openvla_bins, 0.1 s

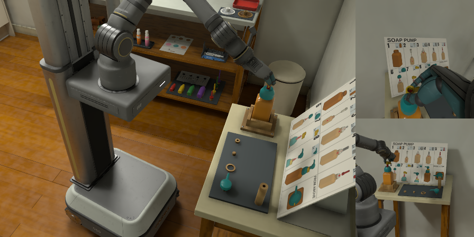R 297 -121 1060, 54 38 75, 45 62 -64, 9, tips 13 23 104, 13 51 105, 5 38 53. Base. Camera 812, 3 -74 -68

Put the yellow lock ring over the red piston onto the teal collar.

128 131 131 128 128 128 0 128 128 128 128 128 128 128 128 128 128 128 128
